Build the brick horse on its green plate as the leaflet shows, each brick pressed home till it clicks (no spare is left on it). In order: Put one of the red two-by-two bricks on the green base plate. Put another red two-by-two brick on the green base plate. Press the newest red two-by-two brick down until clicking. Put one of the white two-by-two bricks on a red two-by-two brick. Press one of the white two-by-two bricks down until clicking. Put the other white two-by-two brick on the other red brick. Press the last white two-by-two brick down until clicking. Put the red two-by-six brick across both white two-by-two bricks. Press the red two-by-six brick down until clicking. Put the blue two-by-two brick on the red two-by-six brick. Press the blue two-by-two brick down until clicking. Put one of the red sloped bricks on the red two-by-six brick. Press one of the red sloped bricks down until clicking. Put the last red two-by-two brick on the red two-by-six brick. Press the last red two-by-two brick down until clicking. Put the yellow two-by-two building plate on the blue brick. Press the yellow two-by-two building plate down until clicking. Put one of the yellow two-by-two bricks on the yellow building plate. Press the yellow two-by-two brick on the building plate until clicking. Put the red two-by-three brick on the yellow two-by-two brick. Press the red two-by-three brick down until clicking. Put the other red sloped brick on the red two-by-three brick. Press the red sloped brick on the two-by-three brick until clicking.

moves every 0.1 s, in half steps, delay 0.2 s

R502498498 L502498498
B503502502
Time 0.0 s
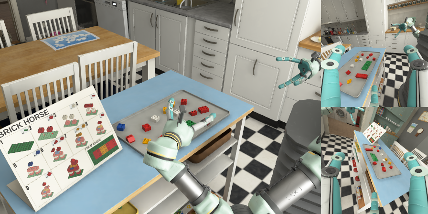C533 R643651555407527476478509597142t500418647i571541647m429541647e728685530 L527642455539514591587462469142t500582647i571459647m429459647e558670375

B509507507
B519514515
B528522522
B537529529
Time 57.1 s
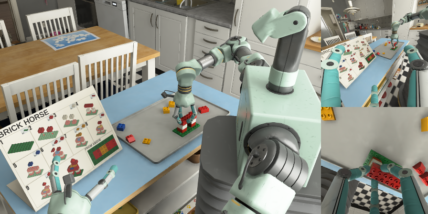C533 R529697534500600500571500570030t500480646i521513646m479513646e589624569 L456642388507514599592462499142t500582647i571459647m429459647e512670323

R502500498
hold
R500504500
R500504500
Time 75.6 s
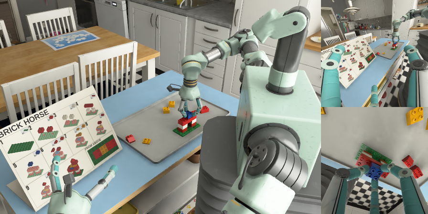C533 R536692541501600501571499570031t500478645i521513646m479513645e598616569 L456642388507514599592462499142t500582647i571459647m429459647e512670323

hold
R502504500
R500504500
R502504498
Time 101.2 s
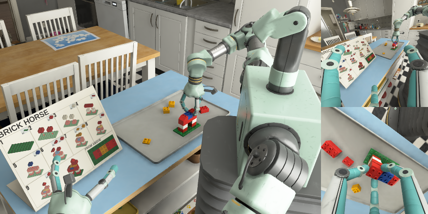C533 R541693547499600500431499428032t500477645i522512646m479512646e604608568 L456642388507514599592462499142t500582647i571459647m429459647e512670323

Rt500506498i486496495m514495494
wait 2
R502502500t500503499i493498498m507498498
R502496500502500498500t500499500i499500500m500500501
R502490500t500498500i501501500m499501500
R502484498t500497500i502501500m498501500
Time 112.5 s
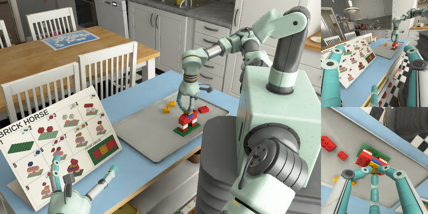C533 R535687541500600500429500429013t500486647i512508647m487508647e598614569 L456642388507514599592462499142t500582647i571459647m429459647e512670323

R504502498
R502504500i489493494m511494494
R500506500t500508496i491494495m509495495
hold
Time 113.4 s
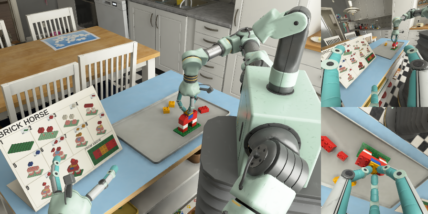C533 R535687540500600501430500429013t500486647i513507647m487508646e598614569 L456642388507514599592462499142t500582647i571459647m429459647e512670323

R504508501
R502512500
R502514500
R502514500
hold
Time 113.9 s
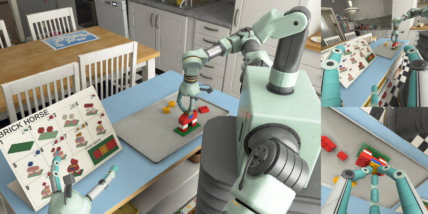C533 R535688540500600501430500429013t500486646i513508647m487508646e599614569 L456642388507514599592462499142t500582647i571459647m429459647e512670323

hold
hold
R502506500t500508496i490494494m510494494
R502498500t500498499i500500498m500500498
R502492500t500487500i511506500m490506500
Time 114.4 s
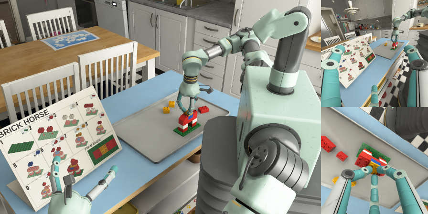C533 R535688540500600501430500429013t500486646i513508646m487508646e598614569 L456642388507514599592462499142t500582647i571459647m429459647e512670323

R502486500t500483501i514508501m486508501
R497486494t500486501i513508502
R494492489
R488496485i503502500
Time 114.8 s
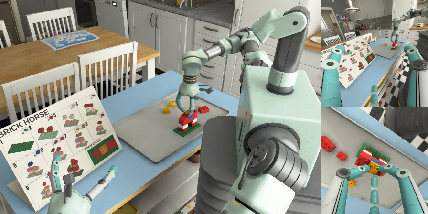C533 R535687541500600500430500429032t500475646i520512646m479512646e598614569 L456642388507514599592462499142t500582647i571459647m429459647e512670323

R486496484
R484496482
R483496480
R486500482
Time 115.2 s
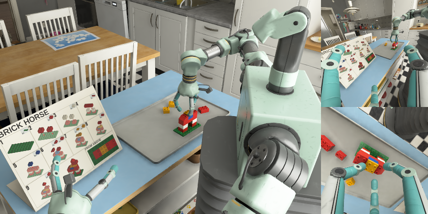C533 R534687539500600500430500429047t500468647i527516647m473516647e596616569 L456642388507514599592462499142t500582647i571459647m429459647e512670323

R488504487
R493510491
R497514494
R499526496
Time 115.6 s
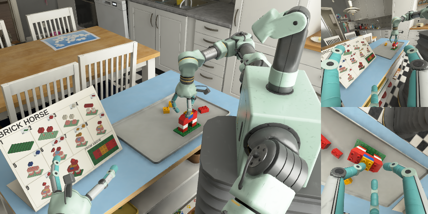C533 R531687536500600500430500429047t500468647i527516647m473516647e593620569 L456642388507514599592462499142t500582647i571459647m429459647e512670323

R502534498
R502532500
R502524498498498500500
R502500498
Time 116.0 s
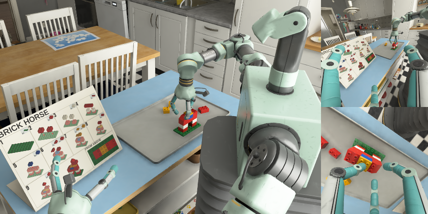C533 R531689536500600501429501429047t500469646i527516647m473516647e592622569 L457642388507514599592462499142t500582647i571459647m429459647e512670323

R500474498t500498503
R502470498t500498503
hold
R506482497t500500499
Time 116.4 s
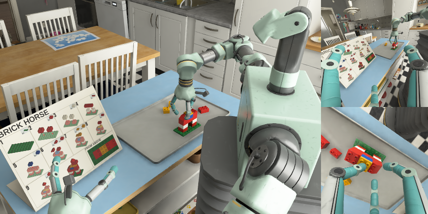C533 R531689536501600502430502429047t500469646i527516647m473516647e591623569 L456642388507514599592462499142t500582647i571459647m429459647e512670323

hold
hold
hold
R500498500
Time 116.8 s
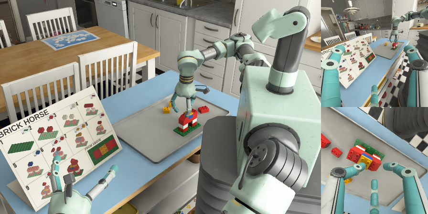C533 R531686536500600500430500429047t500468647i527516647m473516647e592621569 L457642388507514599592462499142t500582647i571459647m429459647e512670323

hold
R500490502t500493500i506503500m494504500
R499476506
R491472525500494500500i505503500m495503500
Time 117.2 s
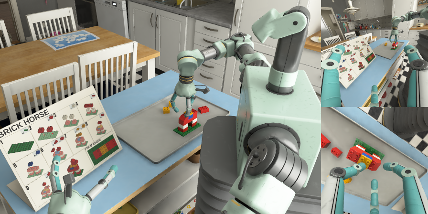C533 R531686536500600500430500429047t500468646i527516647m473516647e592621569 L456642388507514599592462499142t500582647i571459647m429459647e512670323

R477484555500480500500
R466506581500466500500
R458524596500452500500
R457536600500446500500
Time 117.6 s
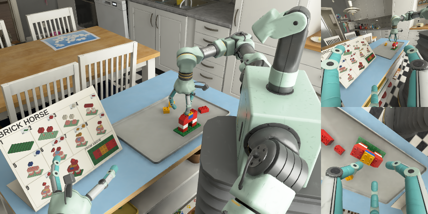C533 R529683539500600500432500427061t500461646i533519647m467519647e592620569 L457642388507514599592462499142t500582647i571459647m429459647e512670323

R457542600500442500500
R459544600500442500500
R459546600502440502500
R460548598502440502500
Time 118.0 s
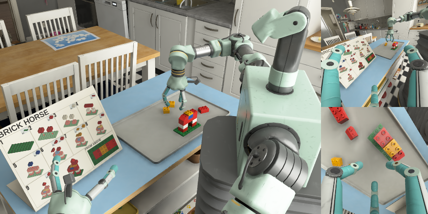C533 R522687554500600499454500411061t500461646i533520647m467520647e590622569 L456642388507514599592462499142t500582647i571459647m429459647e512670323

R461552592502440502500
R469552575502444502500
R476550551502446502500
R488540530502458500500
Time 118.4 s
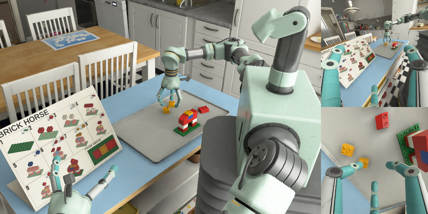C533 R515695569500600499483499401061t500461646i533520647m467520647e585627569 L456642388507514599592462499142t500582647i571459647m429459647e512670323

R496526515502472500500
R501514504
R502504500500494502500
hold
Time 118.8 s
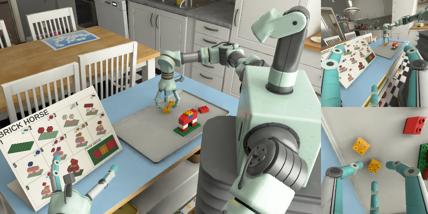C533 R512702576500600500508500400061t500461646i533520647m467520647e581631568 L456642388507514599592462499142t500582647i571459647m429459647e512670323

hold
hold
hold
R502516498t500508500i492495500m508495500
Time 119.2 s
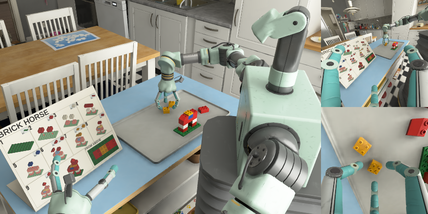C533 R512703576500600500511500401061t500461646i533520647m467520647e581631568 L456642388507514599592462499142t500582647i571459647m429459647e512670323

R501532496500498500500t500512500i489494500m511494500
R501538494t500512500i489494500m511493500
R501532496t500512500i489493499m511493499
Rt500501500i498498499m503498499
Rt500502498i494497497m506497497
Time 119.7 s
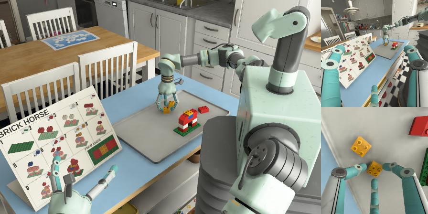C533 R512707576500600500512500401040t500472646i524514647m476514647e581633568 L456642388507514599592462499142t500582647i571459647m429459647e512670323

Rt500505497i489495495m511495495
Rt500509497i486493494m514493494
Rt500506498i488495495m511495495
Rt500504498i490496496m510496496
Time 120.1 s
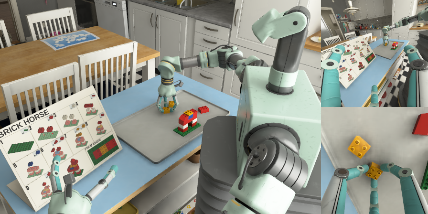C533 R512709576500600500512500401031t500477645i522511646m479511646e580634567 L456642388507514599592462499142t500582647i571459647m429459647e512670323

R502496498t500505498i488495496m511496496
R502490498502502500500t500506498i487495495m512495495
R502476498502514500500i486494495m513495495
R505460495500528500500t500503499i490497497m509497497
R522442481500540500500
R540430463500544500500
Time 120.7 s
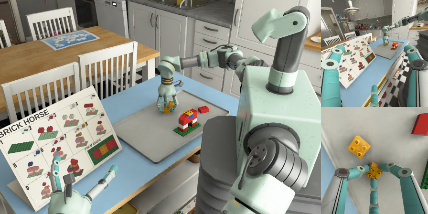C533 R512709576500600500511500401031t500477645i522511646m479510646e580634567 L456642388507514599592462499142t500582647i571459647m429459647e512670323

R560428446500548500500
R570434434500548500500
R577442427500548500500i489496496m510497496
R579446425500548500500t500505498i488495495m512496495
